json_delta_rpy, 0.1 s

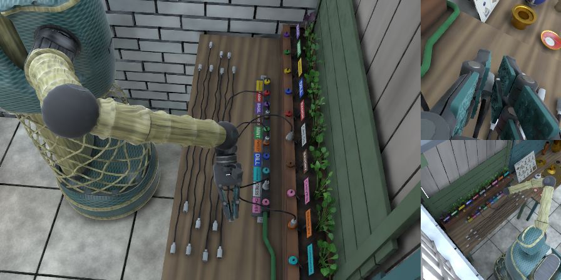R 680 -612 144, 14 -76 -63, -98 -19 1, 13. Base. Camera 649 -1117 1246, -3 57 -82, 100 6 0

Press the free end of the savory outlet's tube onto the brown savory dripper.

{"arm": {"position": {"x": 0.5, "y": 5.2, "z": 17.7}, "rotation": {"roll": 4.2, "pitch": 1.3, "yaw": 3.9}, "grip": 0.00}}
